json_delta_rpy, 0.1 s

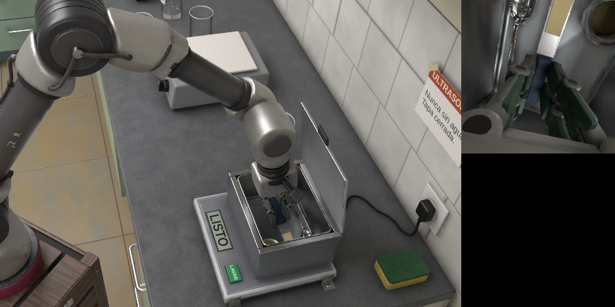R 628 -546 947, 13 -12 -98, -70 69 -17, 17. Camera -91 -763 1890, 62 29 -72, 48 -88 5

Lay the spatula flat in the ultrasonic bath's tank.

{"arm": {"position": {"x": -0.1, "y": 0.1, "z": -3.6}, "grip": 0.00}}
